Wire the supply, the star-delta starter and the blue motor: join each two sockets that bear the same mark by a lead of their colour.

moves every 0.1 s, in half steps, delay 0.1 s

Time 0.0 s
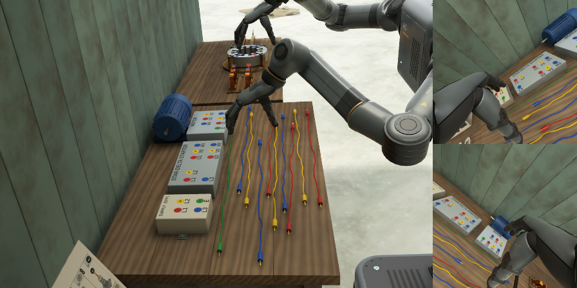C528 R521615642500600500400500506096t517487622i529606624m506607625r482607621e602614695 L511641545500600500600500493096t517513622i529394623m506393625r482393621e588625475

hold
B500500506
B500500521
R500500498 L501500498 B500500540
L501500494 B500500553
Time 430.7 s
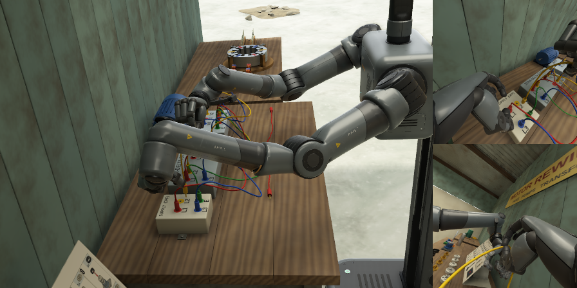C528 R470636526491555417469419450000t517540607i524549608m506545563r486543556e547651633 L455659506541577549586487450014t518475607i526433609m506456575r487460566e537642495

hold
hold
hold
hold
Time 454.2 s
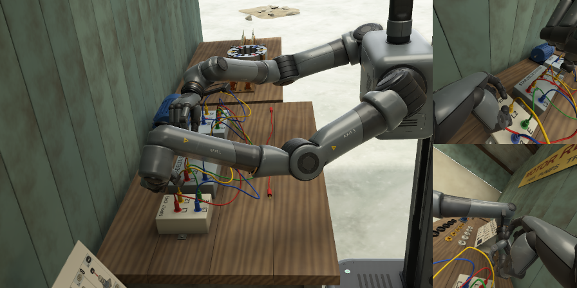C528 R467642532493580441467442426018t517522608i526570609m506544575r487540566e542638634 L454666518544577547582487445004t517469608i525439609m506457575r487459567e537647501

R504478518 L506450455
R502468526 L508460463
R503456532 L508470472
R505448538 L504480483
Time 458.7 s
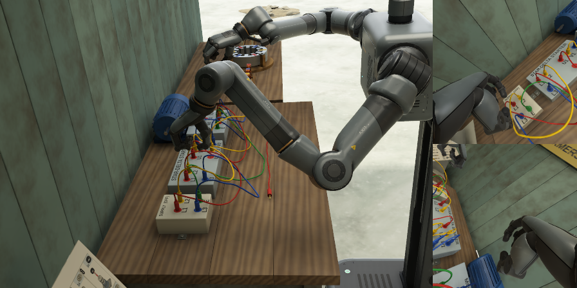C528 R483632643449586506424458451010t517528608i526565609m506544575r487540567e598617704 L472646523511599496597489477010t517472608i526435609m506457575r487459567e553654494

R541526605512524499500e582432508 L557508540481494506500
R540524591514522499500 L554508537481494506500
R540520577514520499500e559490499 L552506537481492506500
R543518572512522499500e558538501 L550504538483492506500
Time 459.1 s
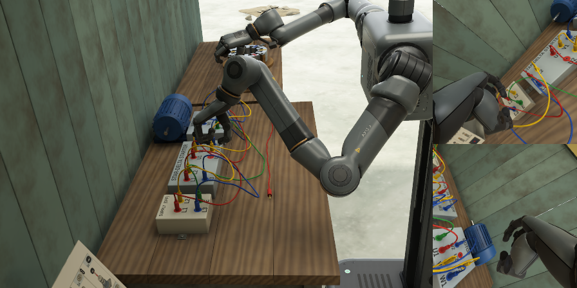C528 R493638668452584523416463461010t517528608i526565609m506544575r487540567e617604706 L485648532504598481599493485010t517472608i526435609m506457575r487459567e558657492

R550518575512524499500 L553502543481494508500e490456455
R559514577516526498500 L561502549478492509500e468384407
R563514567516528498500 L565506540478490509500e453342412
R558516554516528496500 L561508533479490507500e448328446
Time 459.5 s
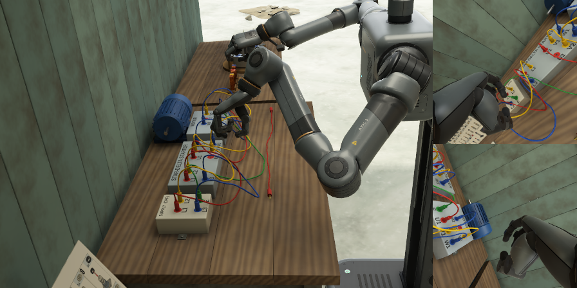C528 R504642684457581539410467472010t517528608i526565609m506544575r487540567e630613705 L497649541499594466600498491010t517472608i526435609m506457575r487459567e555647483

R553522543516526496500 L554510529481492506500e450336487
R551528535514526497500 L545514526481490506500e450348522
R549534526513526495500 L543520525481490506500e452358550
R549540515515526492500 L540526523481490506500e454370576
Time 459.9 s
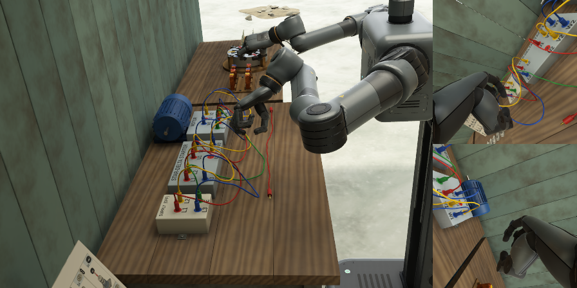C528 R517646694468577555406470486010t517528608i526565609m506544575r487540567e640620702 L509651547495587451600505498010t517472608i526435609m506457575r487459567e543612479

R546550506515528494500e503522495 L537536518479490509500e460392593
R541560499515528494500e488518501 L528544514476488510500e462420610
R534566494513526493500 L521552511476488510500e467448614
R527572494513524493500 L516560509479490509500e474478609
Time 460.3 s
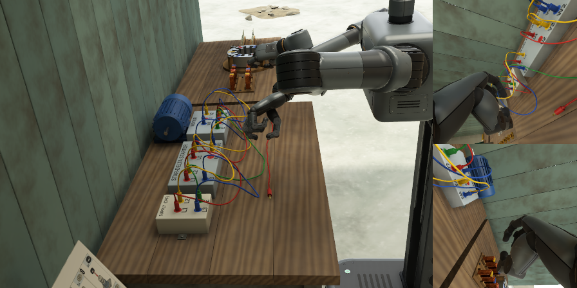C528 R528656696484571569403475503010t517528608i526565609m506544575r487540567e641624701 L517659551493577436599513504010t517472608i526435609m506457575r487459567e534588499

R523576495511520493500 L512564506483492508500e482498599
R521576495507516494500 L509568502485496506500e488506591
R518574496503512495500 L504566501491498504500e494510579
R512566497501506498500 L502560501497498503500e499510566
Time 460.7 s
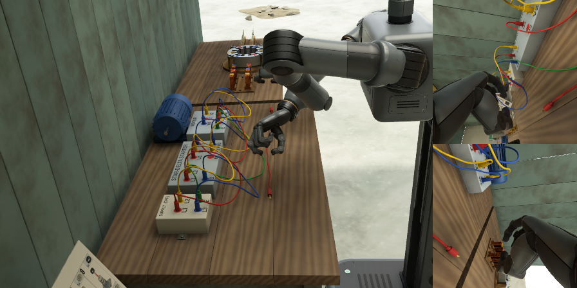C528 R534672695498565576404478516010t517528608i526565609m506544575r487540567e634628702 L520672552492566425598520507010t517472608i526435609m506457575r487459567e530586522

R508556498 L500552502e502510553
R506550499 L500546500e501508541
R502540500 L500538500e502506536
R500532498 L502532500e503506530
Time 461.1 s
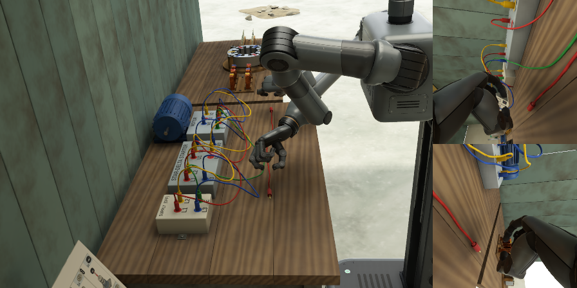C528 R536685695501564576404479519010t517528608i526565609m506544575r487540567e633635700 L520684552492564424597522508010t517472608i526435609m506457575r487459567e530588535

R500524500 L502522500500500500500e503504520
R500516500 L500514500e503504514
R500508500 L500508500
hold
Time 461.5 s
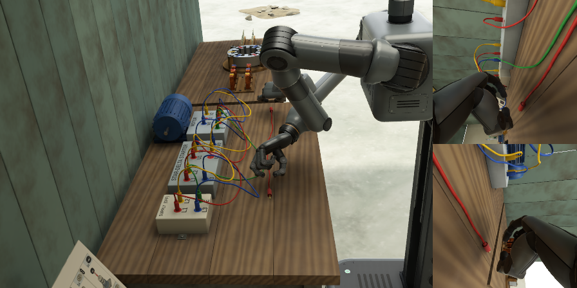C528 R536691695501565576404479519010t517528608i526565609m506544575r487540567e633639698 L520690552492564424597521508010t517472608i526435609m506457575r487459567e531590540

hold
hold
R500504500 L498514500
R500510498502498500500 L498528500
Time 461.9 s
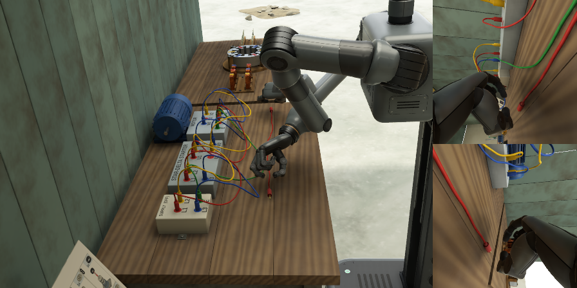C528 R536692695501565576404479519010t517528608i526565609m506544575r487540567e633639698 L520691552492564424597521508010t517472608i526435609m506457575r487459567e530591540

R501520498502496500500 L497538497500500498500
R501528498500496500500 L498538490
R502534500 L497526480
R500534498 L499512469
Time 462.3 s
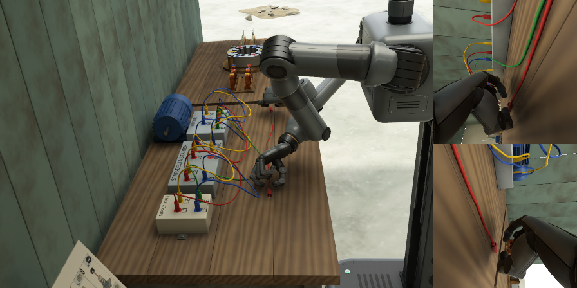C528 R536696695499564577404479516010t517528608i526565609m506544575r487540567e633640698 L519698550493564424598520508010t517472608i526435609m506457575r487459567e530596541

R500530498 L500512475
R500522500 L499518488
L499512496
R500506502
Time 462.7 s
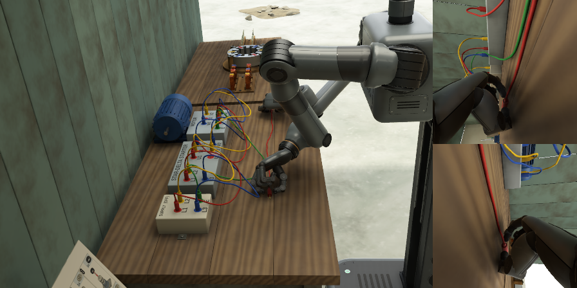C528 R536702694499564577404479516010t516528607i526565609m506544575r487540567e633643696 L519701546492564424598521508010t516472607i526435609m506457575r487459567e529598540

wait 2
R499502502t501504500i499495500 L500502500t501496500i500505500
R499498504 L500498500
Ri500495500
Ri499495500 Lt500498500i499505500
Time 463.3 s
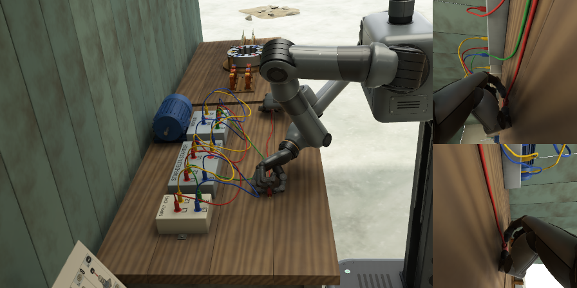C528 R536701695499564577404479516006t517531607i525562609m506544575r487540567e633643696 L519701546493564424598521508006t517470607i525438609m506457575r487459567e529598539

Rt500501500i499495500 Li500505500
Rt500502500i499495500 Li500505500
Rt500499500i500499499 Lt500502500i500501500
Rt501502499i500497498m500500499r500500499 Lt501498499i500502498m500500499r500500499
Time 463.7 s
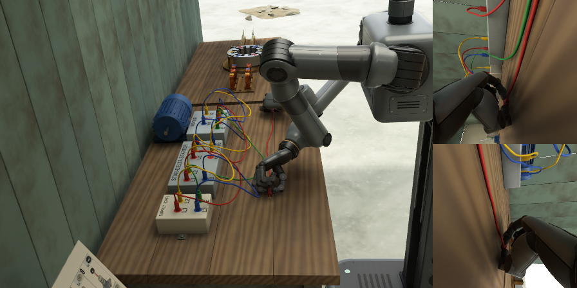C528 R536701695499564577404479516002t517532608i525557610m506544575r487540567e633643696 L519701546493564424598521508002t517468607i525443609m506457575r487459567e529597539

Rt501505497i499494496m500500497r500500497 Lt501495498i500504497m500500497r500500497
Rt501508497i499493496 Lt501492497i499506496
Rt501504498i500496498m500500497r500500497 Lt501496498i500504498m500500497r500500497
Rt501503499i500496499m500500497r500500497 Lt501497499i500503499m500500497r500500497
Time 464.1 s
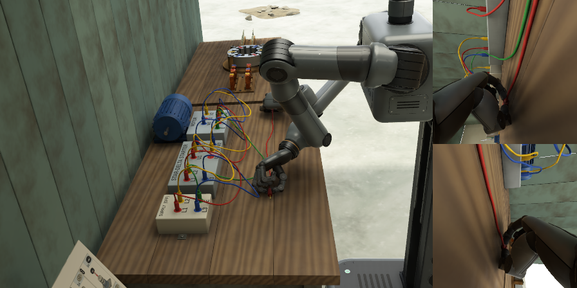C528 R536701695499564577404479516001t517533607i525556609m506544572r487540564e633643696 L519701546493564424598520508001t517467607i525443608m506456572r487459564e529598539

R500496500t501505498i499494497m500500497r500500497 L500496500t501495499i500505498m500500497r500500497
R500486500t501509496i499491495m500500497r500500497 L500488500502500500500t501492497i499509496m500500497r500500497
R498470500495498497500t502511496i499490494m500500497r500500497 L500474500506500501500t501490496i499510495m500500497r500500497
R496450499485494495500t502512496i499489494m500500497e505448521 L496456501515500501500t502489496i499511494m500500497e502448473
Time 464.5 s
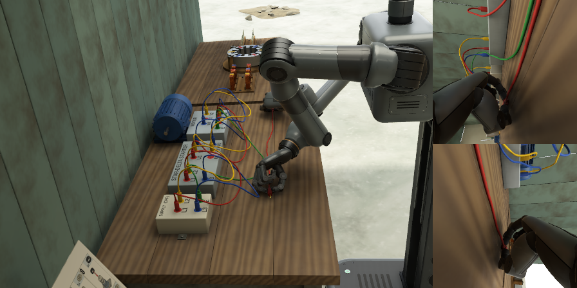C528 R536700695499564577404479516001t517533607i525556609m506544569r487540561e633642697 L519700546493565424598520508000t517467607i525443609m506456569r487459561e529596539

R491426498476492493500m500500497r500501498e504422528 L492436502525498500500m500500497r500499498e508424453
R482402494472492492500t503512495i499488493m500500497r500501498e504410528 L487418507531496501500i499511493m500500497r500499498
R473384488467490489500t504515492i499485490m500501498 L480404513535496500500t503488495i499512493m500499498
R462376480465490490500t504517491i499483488r500501499 L475394516537498500500t503485493i499515491r500499499
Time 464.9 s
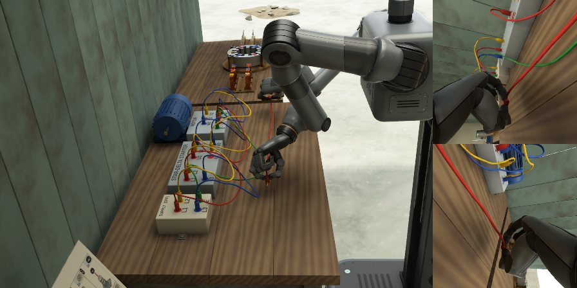C528 R533685694499576565402486514000t516534608i525556610m506544565r487541558e634627702 L517686547493577436597519512000t517466607i525443609m506456565r487459558e531581528

R453376476465490490500t504519489i498481486m500501499 L468394520537498500500t504483491i499517488m500499499r500499499
R443382474465488490500t505521487i498479484r500501499e460462511 L461400526537498500500t504481489i499519486e554440414
R438402471465488490500t506523486i498477482r500501499e443454511 L457416528535498500500t504480489e548460431
R437430469467490491500e438444508 L457440528529498501500t504485492i499516489m500500499r500499499e527484465
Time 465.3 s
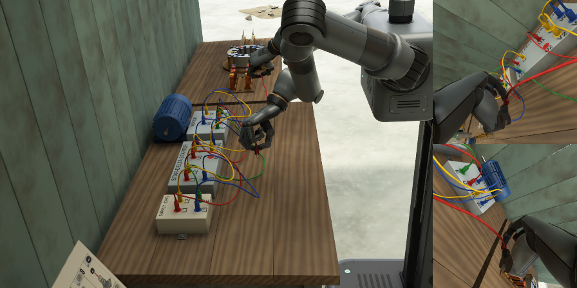C528 R523659689501590543400497508000t515534607i525556610m506545563r487542557e630615705 L511664553494592460597514519000t516466607i525444610m506455564r486458557e541564507

R439450469472492492500e441422501 L458458524527498502500t503489495i499512492e520498464
R443466474473494492500e442448499 L460470522527498500500t504489495
R446478478476494493500e445516503 L462482521525498500500
R447488475476494495500e434564501 L464490521523498501500
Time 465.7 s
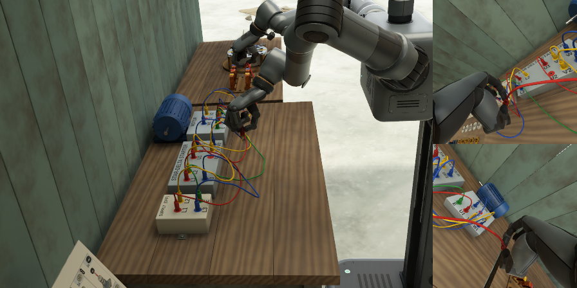C528 R510647682505597522400505501000t515534607i525556610m506545563r486543556e616602706 L502654559495598481597510523000t516466607i525444610m506455563r486457556e547562498

R441496475476494493500t506521487i498479483e427568494 L463496525525498500500
R429500469472490492500t506517491i499483487m500500499r500501499e412562484 L451498530529498501500
R417500460465488492500t505513493i499486490m500500498e403554473 L443500530535498500500
R417500460465490490500t505511494i499488491m500500499 L445502529537498500500t503487494i499513491m500500501
